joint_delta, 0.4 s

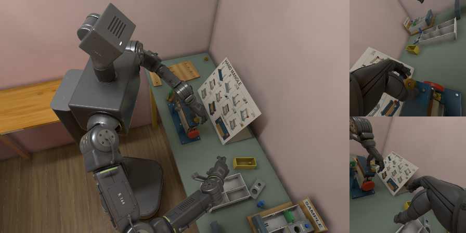R joints 52 56 -71 101 111 -36 -33, 483 -120 1093, -10 42 -90, 56 77 30, 67, tips 13 0 105, 20 79 106, 5 79 106, -8 34 55, -18 33 50. L joints 5 44 -36 130 18 -72 37, 400 154 1024, 0 0 -100, -96 28 0, 37, tips 18 -18 104, 20 -68 105, 5 -68 105, -8 -34 56, -17 -33 50. Torso joints 928. Base. Camera 324 -517 2050, -3 55 -83, 99 11 3

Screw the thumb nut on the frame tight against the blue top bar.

R500500500500500500500501t500500500i500500500m500500500r500500500l500500500 L500500500500500500500498t495502501i500506500m500505500l500500500 B500500500
